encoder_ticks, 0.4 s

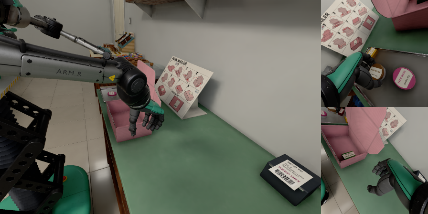R joints 113 84 -126 107 101 -42 -12, 445 -334 166, -12 8 -99, 87 49 -7, 43, tips 15 18 125, 21 76 125, 4 76 125, -12 77 122, -27 78 109. L joints 68 60 -90 83 96 -31 -25, 537 277 54, 1 -1 -100, -78 63 -1, 52, tips 16 -13 125, 21 -80 125, 4 -79 126, -12 -73 121, -27 -75 109. Torso joints 316. Base. Camera 312 -688 457, 43 76 -49, 89 -44 9
3330,3003,614,3266,3199,1575,1912,43,15,18,125,21,76,125,4,76,125,-12,77,122,-27,78,109,2817,2731,1025,2997,3135,1698,1765,52,16,-13,125,21,-80,125,4,-79,126,-12,-73,121,-27,-75,109,316,0,0,2048

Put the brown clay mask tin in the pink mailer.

3330,3003,614,3266,3199,1575,1911,43,15,18,125,21,76,125,4,76,125,-12,76,121,-27,78,109,2904,2762,983,3164,2919,1655,2094,37,16,-31,122,20,-70,124,5,-71,124,-12,-73,121,-27,-75,109,316,0,0,2048
